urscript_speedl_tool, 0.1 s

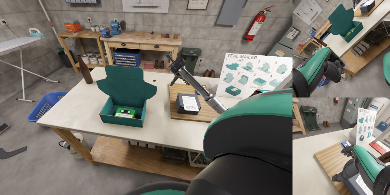R 216 405 582, -10 94 32, 92 -4 39, 88, tips 15 -4 124, 21 98 126, 4 98 125, -12 99 122, -27 96 107. L -393 319 60, 3 100 9, -34 9 -94, 0, tips 21 -44 80, 17 -48 125, 6 -43 74, -10 -40 66, -23 -38 59. Base. Head -30 42. Camera 1439, 1 68 73, 100 -1 0

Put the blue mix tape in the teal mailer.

speedl(in_tool([0.012, 0.212, 0.040, -0.15, 0.05, 0.62]), a=5) # right
rq_move(23) # right
set_thumb([0.000, 0.000, 0.000]) # right
set_index([0.000, 0.000, 0.000]) # right
set_middle([0.000, 0.000, 0.000]) # right
set_ring([0.000, 0.000, 0.000]) # right
set_little([0.000, 0.000, 0.000]) # right
speedl(in_tool([0.000, 0.000, 0.000, 0.00, 0.00, 0.00]), a=5) # left
rq_move(255) # left
set_thumb([0.000, 0.000, 0.000]) # left
set_index([0.000, 0.000, 0.000]) # left
set_middle([0.000, 0.000, 0.000]) # left
set_ring([0.000, 0.000, 0.000]) # left
set_little([0.000, 0.000, 0.000]) # left
set_base([0.000, 0.000, 0.00])
set_head([0.00, 0.00])
